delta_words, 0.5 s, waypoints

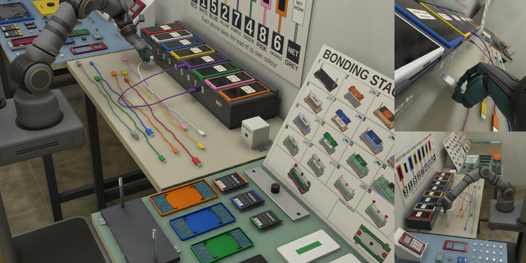R -181 773 1707, 22 97 11, 47 0 -88, 0, tips 15 32 91, 16 44 92, 5 37 54. Base. Camera 802, 1 54 84, 100 -2 0

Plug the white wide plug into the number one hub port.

R right 14 down 1 away 3 cw 1 open 1t501510494i501490494m500500499 B500500500
